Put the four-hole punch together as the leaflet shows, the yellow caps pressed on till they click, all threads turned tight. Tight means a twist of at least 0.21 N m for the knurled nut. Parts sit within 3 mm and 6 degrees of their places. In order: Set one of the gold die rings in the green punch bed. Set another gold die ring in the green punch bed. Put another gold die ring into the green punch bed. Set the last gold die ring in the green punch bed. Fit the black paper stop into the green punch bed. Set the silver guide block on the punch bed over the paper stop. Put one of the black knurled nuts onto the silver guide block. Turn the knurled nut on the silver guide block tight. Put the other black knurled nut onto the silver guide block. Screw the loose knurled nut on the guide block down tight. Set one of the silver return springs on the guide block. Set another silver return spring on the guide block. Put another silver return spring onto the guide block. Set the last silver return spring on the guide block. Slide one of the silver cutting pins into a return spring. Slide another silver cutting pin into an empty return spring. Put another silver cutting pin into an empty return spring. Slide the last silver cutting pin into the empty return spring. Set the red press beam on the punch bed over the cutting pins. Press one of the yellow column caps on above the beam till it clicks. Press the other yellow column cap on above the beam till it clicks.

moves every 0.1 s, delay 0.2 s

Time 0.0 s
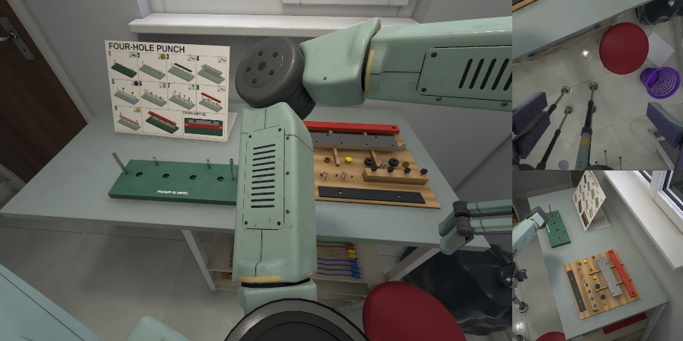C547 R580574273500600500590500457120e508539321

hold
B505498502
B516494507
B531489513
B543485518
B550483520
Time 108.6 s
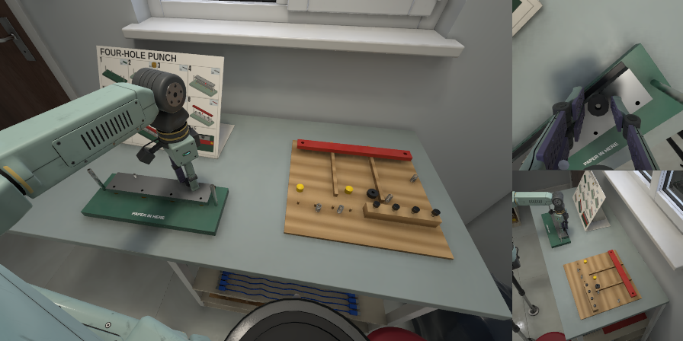C547 R457611341500600500563500423033e424548256

hold
hold
hold
hold
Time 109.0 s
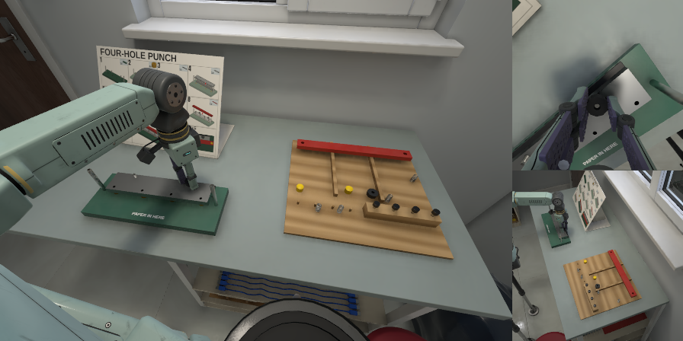C547 R457612340500600500563500422025e424548256

hold
hold
R499500501500522500500
R499500501500544500500e495517504
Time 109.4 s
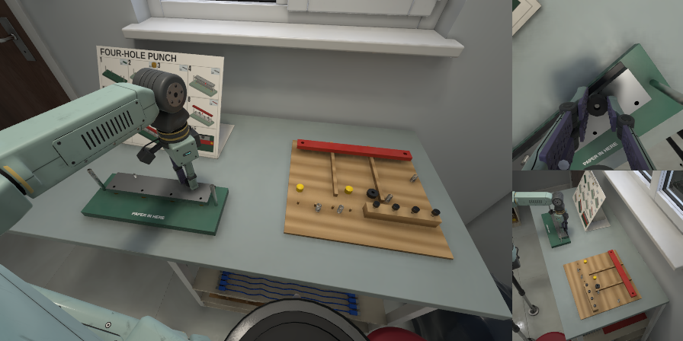C547 R457612341500600500563500422025e424548256

R499500501500553500500
R499500501500553500500
R499500501500552500500
R500500501500554500500
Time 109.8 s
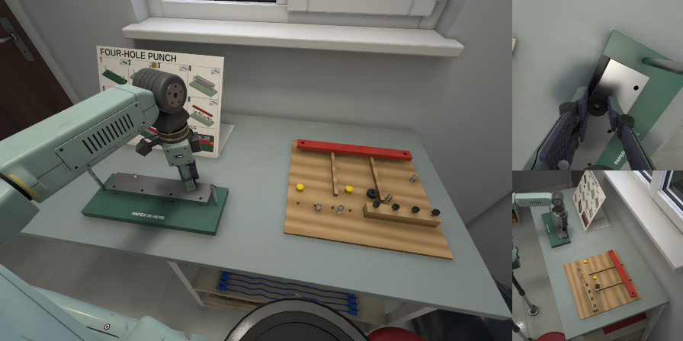C547 R457612340500600500507500400025e422555257

R500500501500554500500
R500500501500554500500
R500500501500552500500
R500500501500552500500
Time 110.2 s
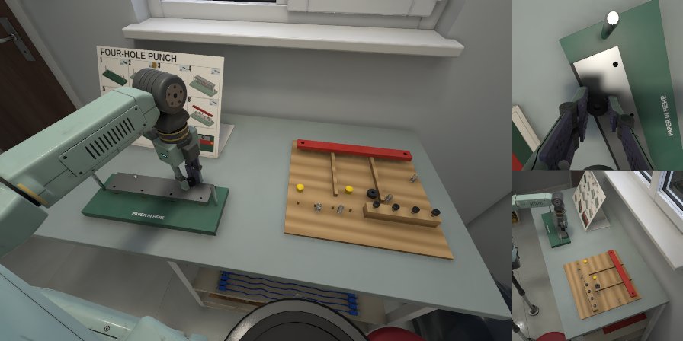C547 R457612340500600500434500425025e421561258

R500500501500554500500
R500500501500553500500e500503502
R500500501500553500500e501497501
R500500501500552500500
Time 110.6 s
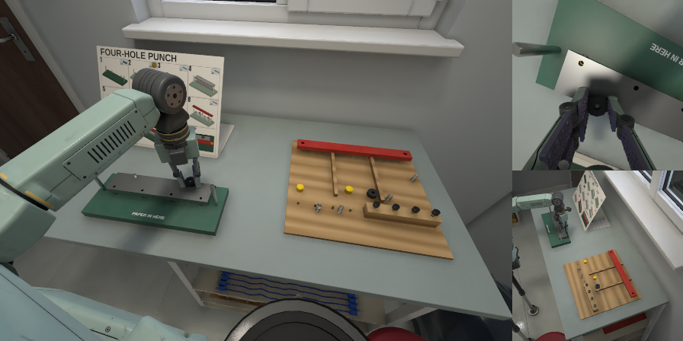C547 R457612340500600500400500494025e421564259

R500500501500552500500
R501500501500553500500e500500501
R501500500500553500500e501493499
R501500500500552500500
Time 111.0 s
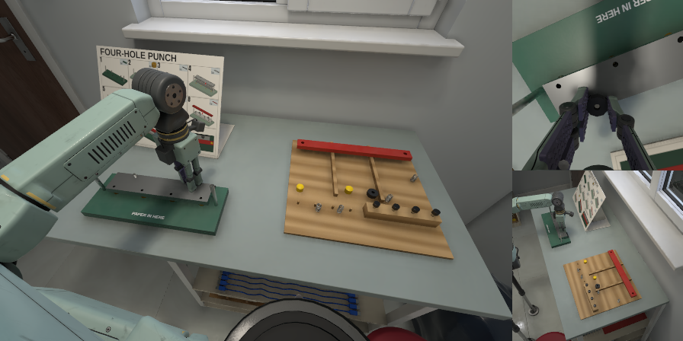C547 R457612341500600500426500567025e421565259

R500500500500552500500
R500500500500552500500e500500500
R500500500500545500500e502490500
R500500500500538500500
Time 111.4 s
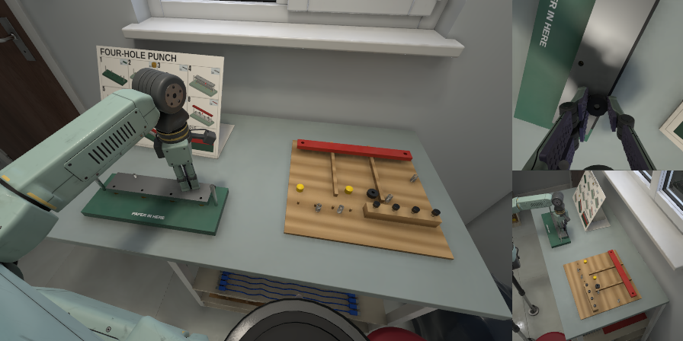C547 R457612341500600500496500600025e421565259

R500500500500535500500
R500500500500532500500
R500500500500520500500
R500500500500508500500
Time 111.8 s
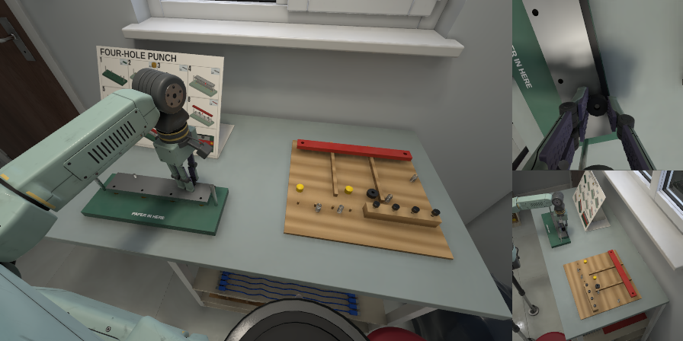C547 R457612341500600500550500586025e420565259

hold
hold
R499500500500501500513
R500500500
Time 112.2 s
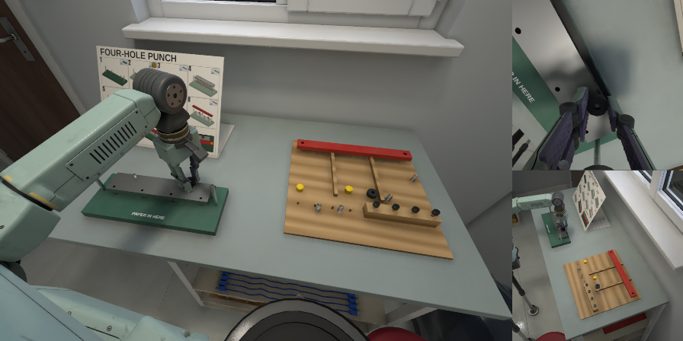C547 R457612341500600500560500580024e420566260

hold
hold
hold
hold
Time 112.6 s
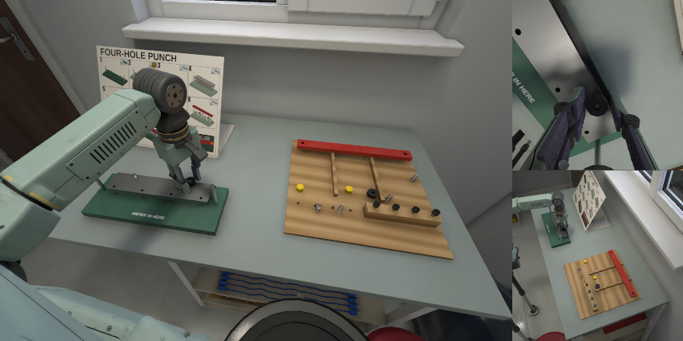C547 R457612341500600500561500580038e420566260

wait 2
R501489500
R503478500500500500497e504479500
R515469500e507472505
R530467499500498500500
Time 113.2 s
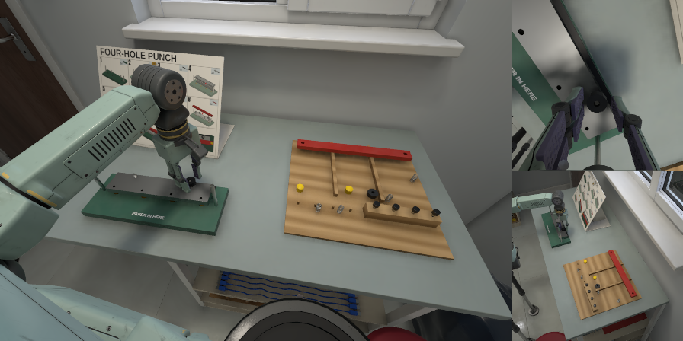C547 R458607341500600500561500580037e421561260

R543472499
R549481499500498500500
R553487499500498500500
R555490499500498500500
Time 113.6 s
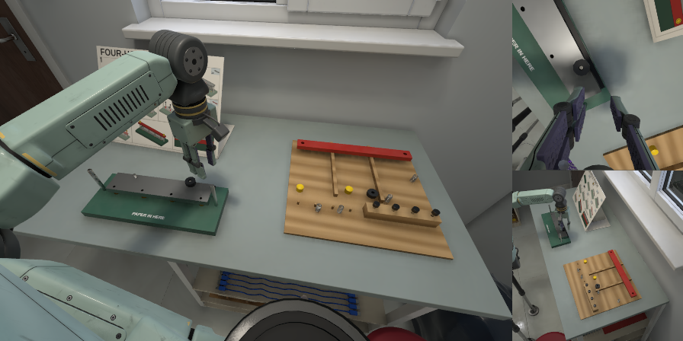C547 R475595340500600500559500581035e426552267

R554494499500498499500
R556496499500498499500
R555497499500498499500
R555498498500498499500e523499537
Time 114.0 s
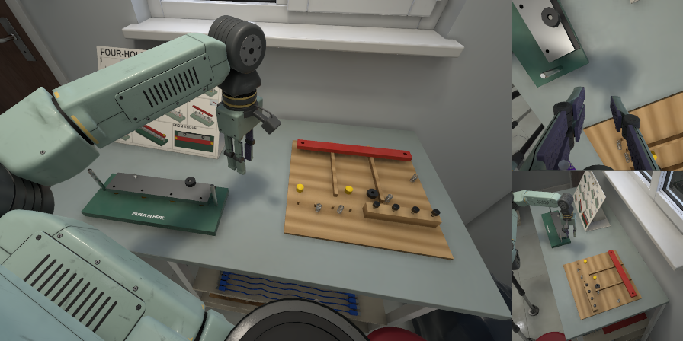C547 R502592340499600500556500583035e433546279

R554499499500498500500e526500538
R554501499500498500500
R554501499500498499500
R556502499500498499500e535505538
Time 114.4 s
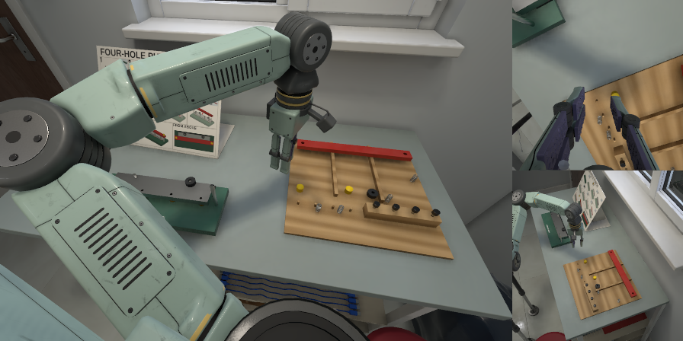C547 R526591339499600500553501585035e446543295

R556504499500498499500e538509538
R555506499500498499500
R555507498501498499500
R553510498501498500500e543512529
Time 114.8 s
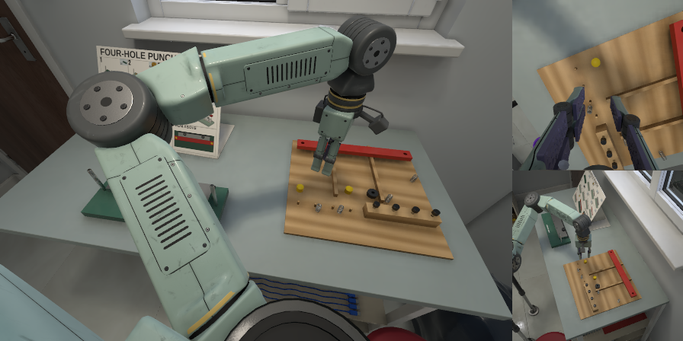C547 R550593338499600499550501587035e463543310

R553516499500498500500e544518529
R550523500500498499500
R541530499501498499500
R531535499501498499500
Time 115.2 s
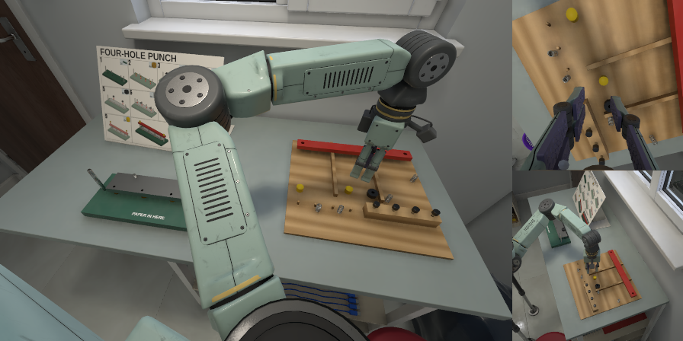C547 R573602337499600499547501588035e482548322

R517531500
R506523501
R500512501
hold
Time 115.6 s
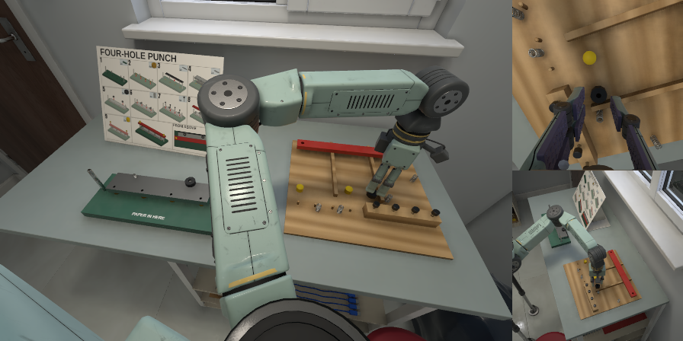C547 R579613337499600500546500589035e490553325

hold
hold
R500506499
R500511499
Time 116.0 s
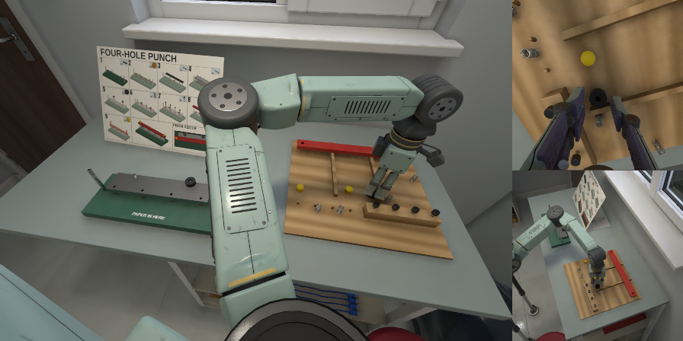C547 R579614337500600500546500589035e490554325

R500514500
R499514500
R499510499
R500505500
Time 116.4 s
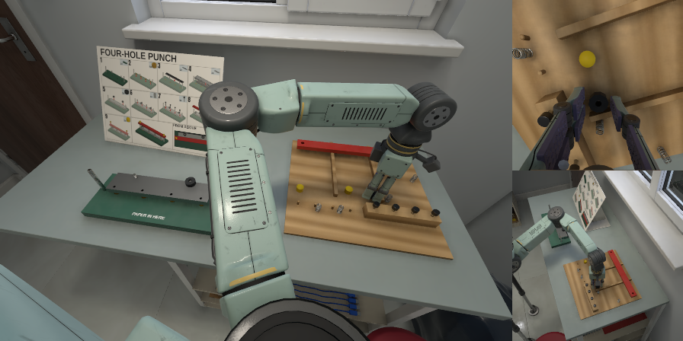C547 R579619337500600500546500589035e489556326

hold
hold
R500500500500500500483
hold
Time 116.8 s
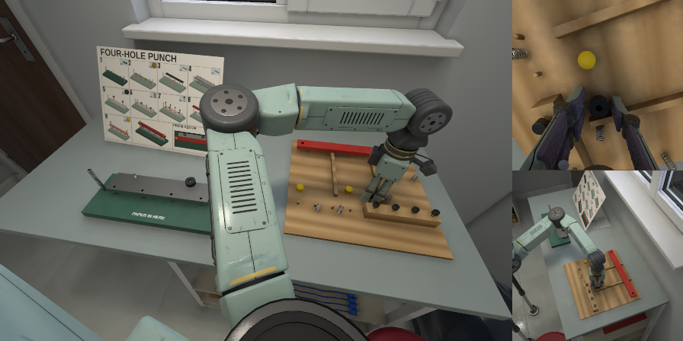C547 R579621337500600500546500589035e489557326

hold
hold
hold
hold
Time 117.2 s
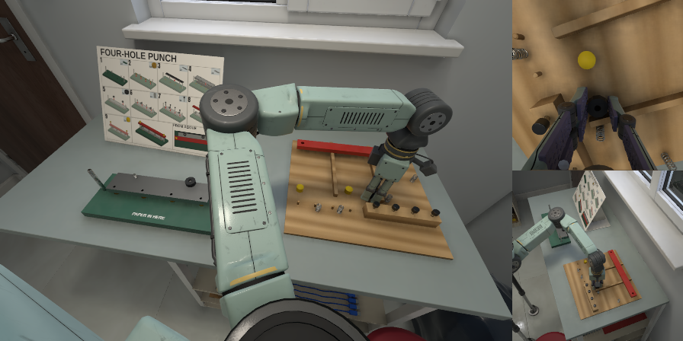C547 R579621337500600500546500589027e489557326

hold
hold
hold
hold
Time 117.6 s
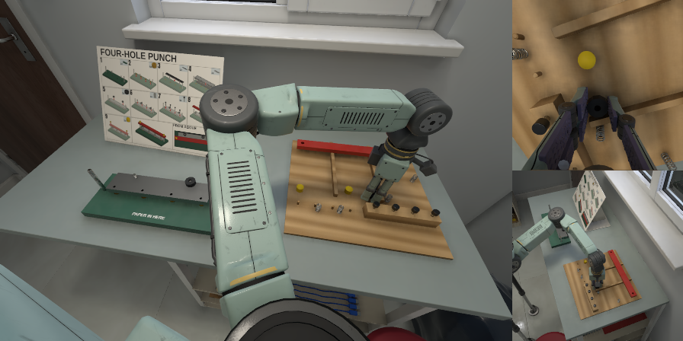C547 R579621337500600500546500589026e489557326

R499490500500499500500
R497480500500497500500
R489474500500491500500
R482475501500485500500
R475478502500481500500
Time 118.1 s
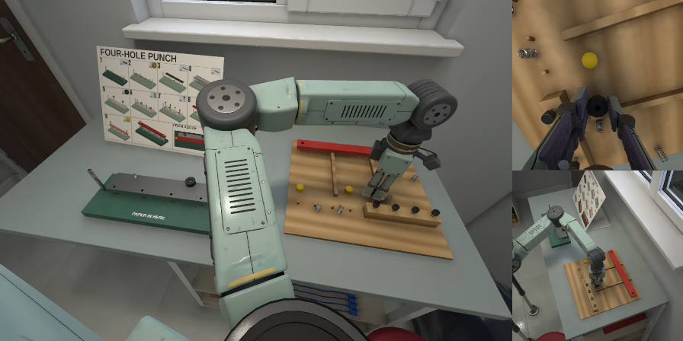C547 R577614337500600500540500592026e487553325

R471483502499481500500
R469486502499481500500
R469489502500482501500
R467491502500481501500e473504489
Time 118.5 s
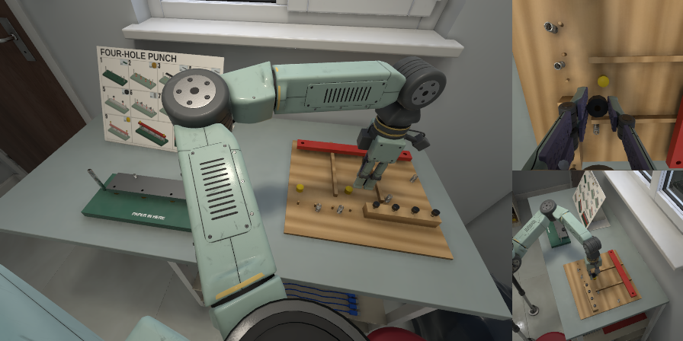C547 R565606338501600500513500599026e476548319

R467493502499482501500e473512491
R467494502499482500500e473505487
R467494502500481500500
R466495502500481501500
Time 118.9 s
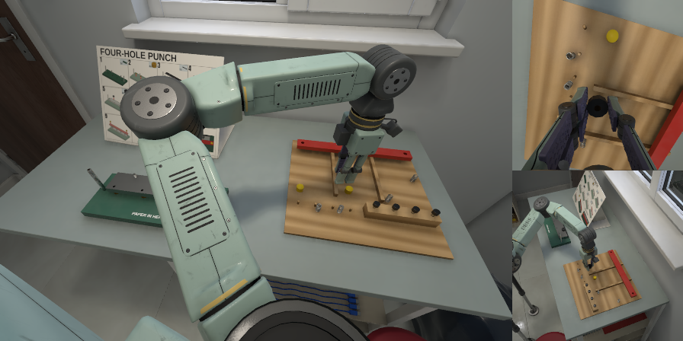C547 R551602339500600500485500599026e464549314

R467496502500482501500
R467497502500482500500
R466497502500481500500
R466498502499481501500
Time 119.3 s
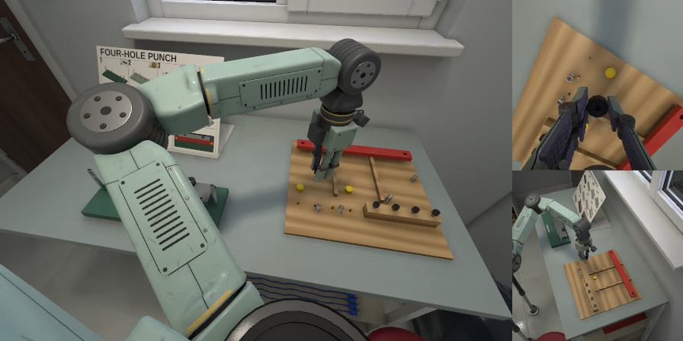C547 R536600340500600500458500591026e453547305

R466498502499481501500
R467498502500482500500
R466498502500481500500
R467499502500482500500
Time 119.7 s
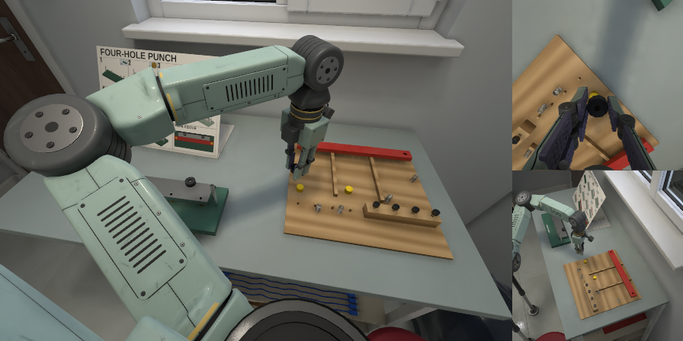C547 R521599341500600500434500575026e443546295

R466500502500482501500
R466500502500481501500
R467499502500481500500
R466499502500481500500
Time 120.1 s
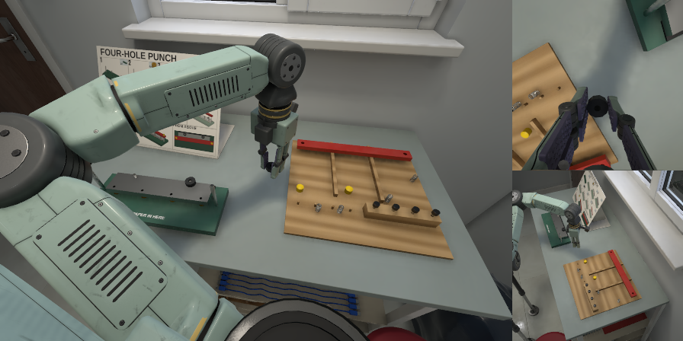C547 R506599341500600500415500553026e436545284

R466500502500482501500
R466500502500482501500
R466500502500481500500
R466500502500481500500
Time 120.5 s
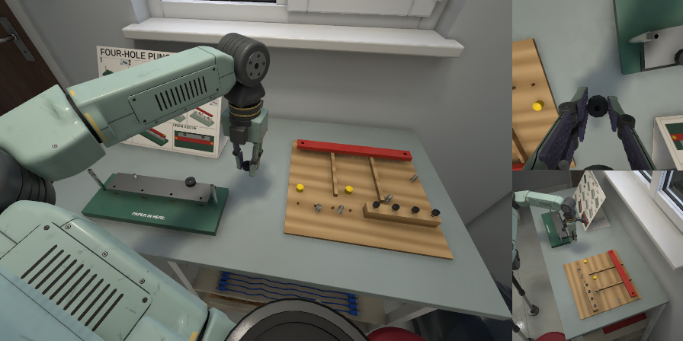C547 R491599342500600500404500528026e432545275

R466501502500482501500
R467501502500482501500
R467500502500482500500e492509487
R467500502500482500500e490518491
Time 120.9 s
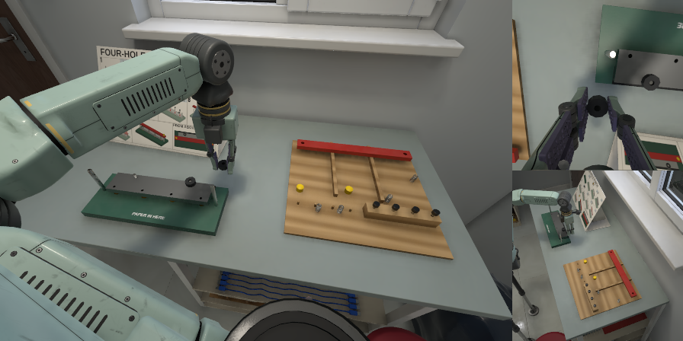C547 R476599343500600500400500499026e429544267

R465501502500481500500
R466501502500481501500
R466501502500481501500
R467501502500482500500
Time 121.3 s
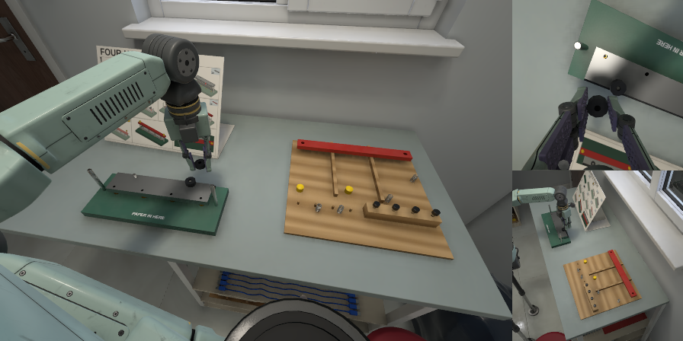C547 R460599344500600500405500468026e425549262

R466501502500482500500
R466501502500481501500
R467502502500481501500
R467502502500482500500
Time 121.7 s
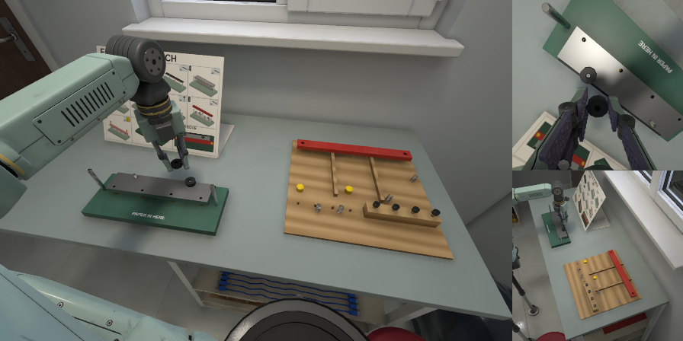C547 R447600345500600500416500445026e425548258

R466503502500482500500
R467503502500482501500
R466504502500481501500
R467506502500481501500
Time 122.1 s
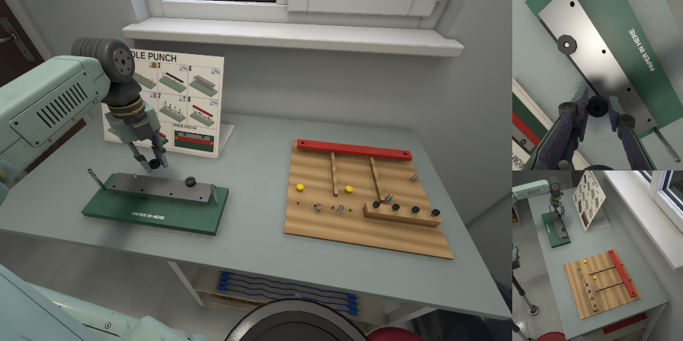C547 R432601346500600499435500424026e424549257

R469508502500482501500
R478511502501488501500
R487512501501494500500
R495508500500498500500
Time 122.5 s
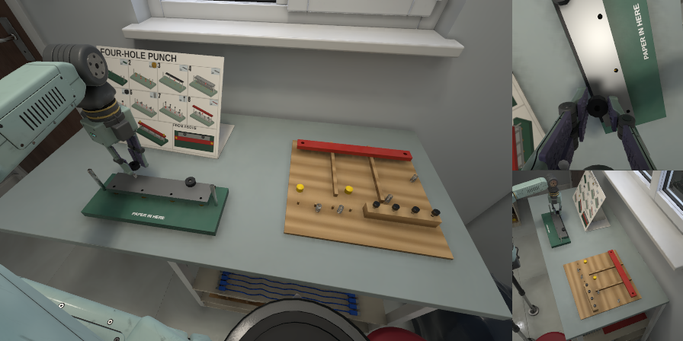C547 R419604347500600500455500411026e424550257

hold
hold
hold
hold
R501501500
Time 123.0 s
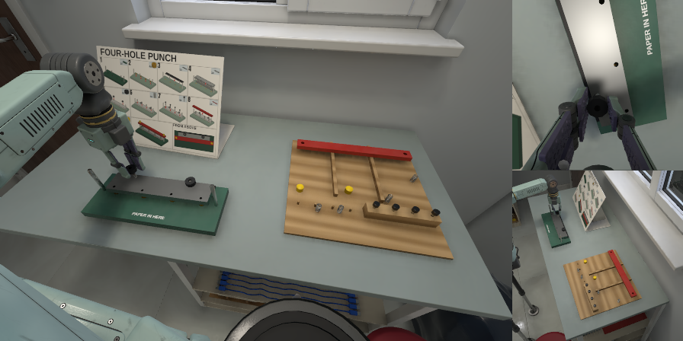C547 R418606347500600500457500410026e423551257

R501503500
R501504500
R500505500
R500505499
R500505499
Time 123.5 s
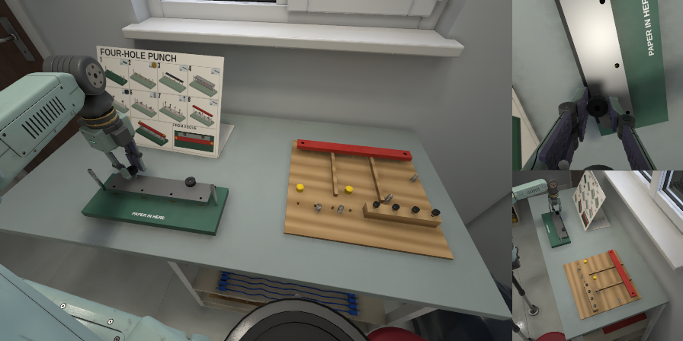C547 R418608347500600500457500410026e423552257

R500504500
R500504500
R500503500
hold
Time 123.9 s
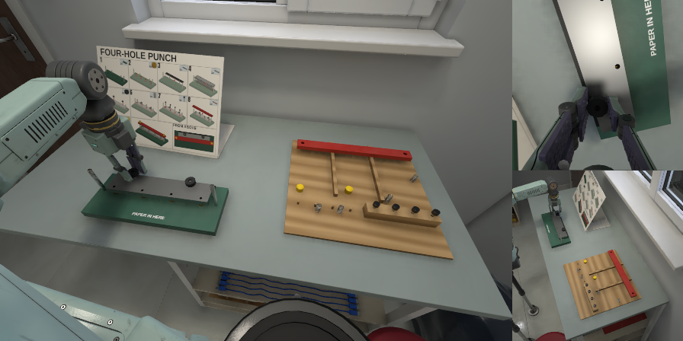C547 R418610347500600500457500410026e423553257

hold
R500500500500522500500
R500500500500545500500
R499501500500553500500
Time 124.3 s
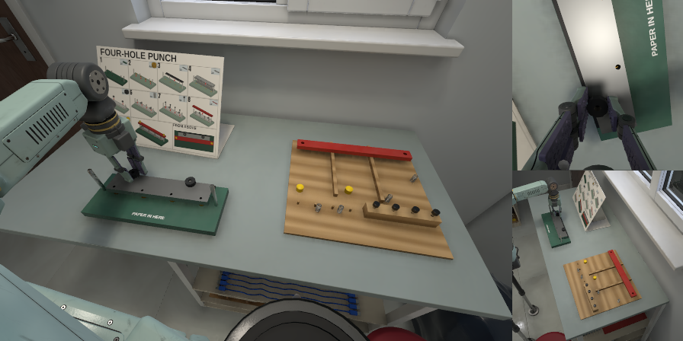C547 R418610347500600500446500416026e423554257

R499501500500553500500
R499500500500554500500
R499500500500553500500
R499500500500554500500
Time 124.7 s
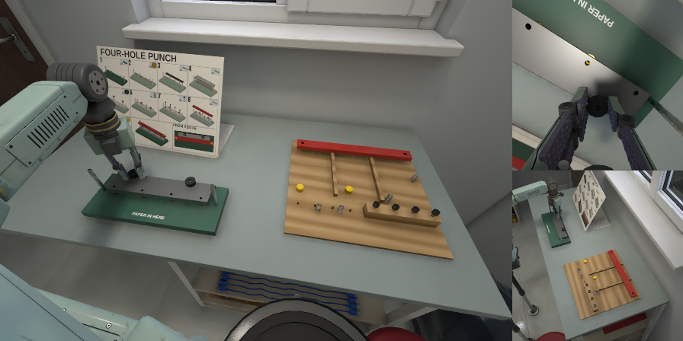C547 R418610346500600500402500481026e422557257

R499500501500554500500
R499500501500553500500
R499500501500553500500
R499500501500554500500
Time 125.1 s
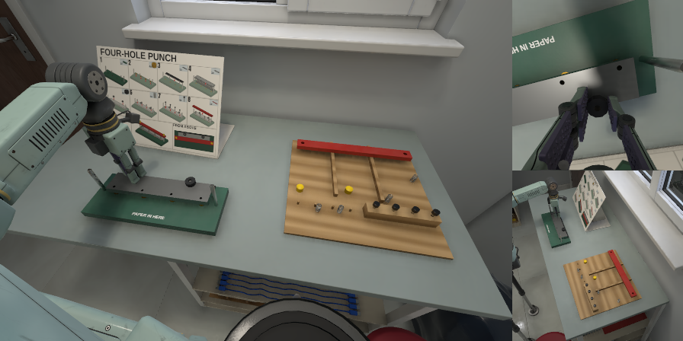C547 R417610347500600500425500566026e421561257

R500500501500553500500
R500501501500554500500
R500501501500554500500
R500500501500554500500
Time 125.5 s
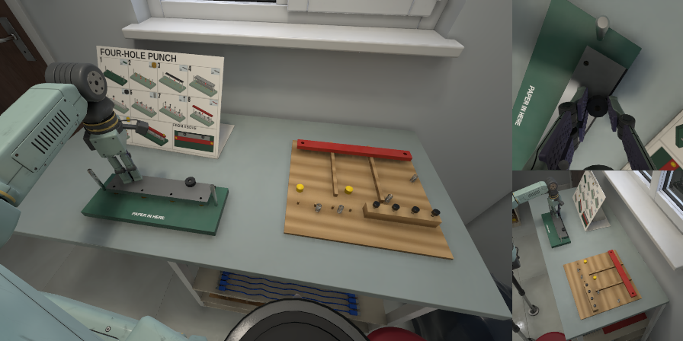C547 R417611347500600500496500600026e420563258

R500500501499553500500
R501500501499553500500
R501500501500554500500
R501500501500553500500
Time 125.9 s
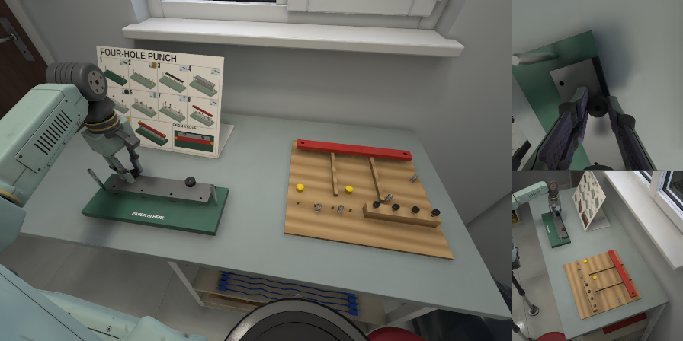C547 R417611347500600500562500578026e420565258

R501500501499549500500
R500500501500531500500
R500500500
hold
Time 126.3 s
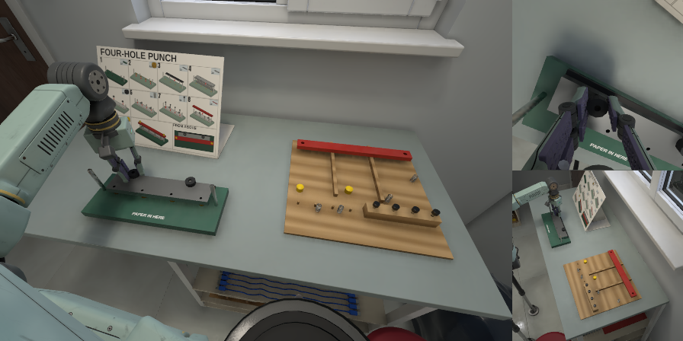C547 R417611348500600500597500524026e420567259

R500500500500500500500
hold
R500500500500500500510
R500500499
R500500498500496500500
R500500499500478500500
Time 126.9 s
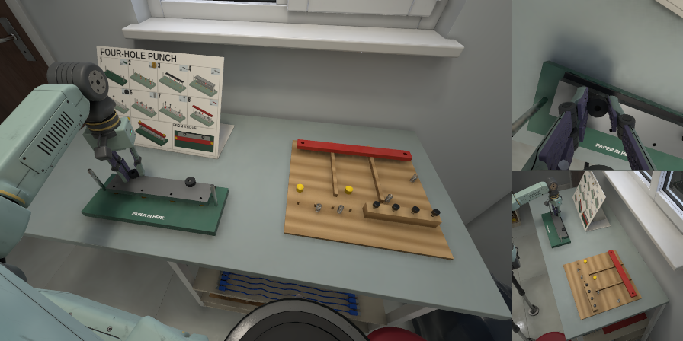C547 R418611347500600500598500522030e420567259

R500501500500459500500
R500500500500450500500
R500500499500449500500
R500500500500448500500
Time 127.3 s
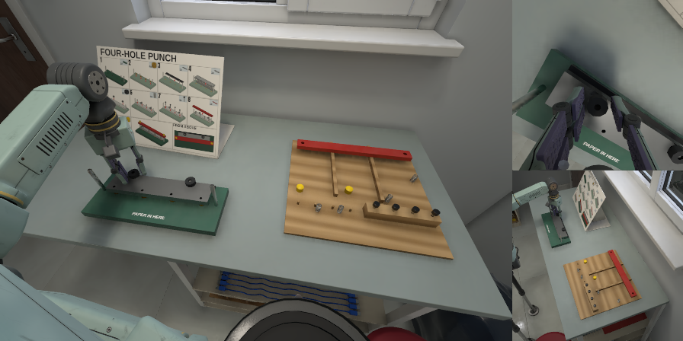C547 R418611347500600500574500567036e420566258

R500500500500448500500e500499500
R500500500500448500500
R500500500500449500500
R500500500500448500500
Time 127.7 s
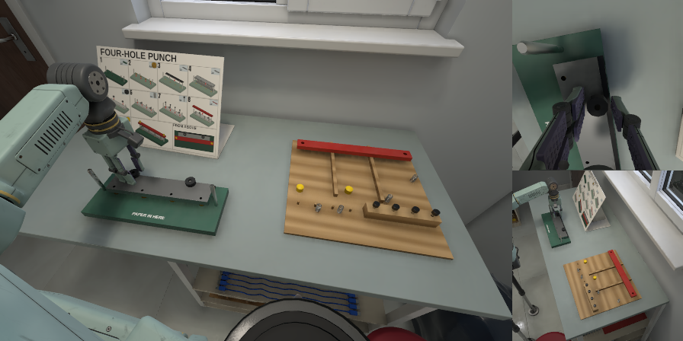C547 R417611347500600500515500599036e420565258

R500500500500448500500
R500500500500448500500
R500499500500448500500
R500500500500448500500
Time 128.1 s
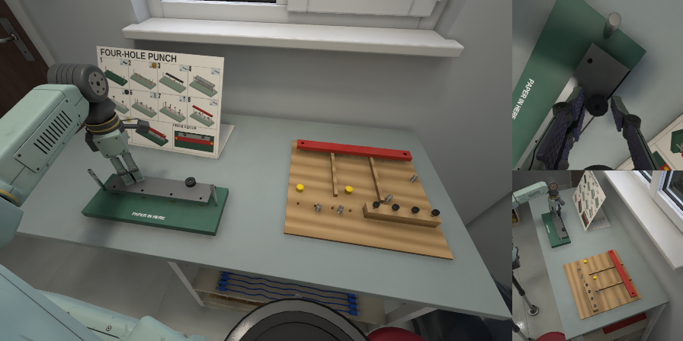C547 R417611347500600500433500575036e421562258

R500500500500448500500
R500500500500448500500
R500500500500449501500
R500500500500448501500
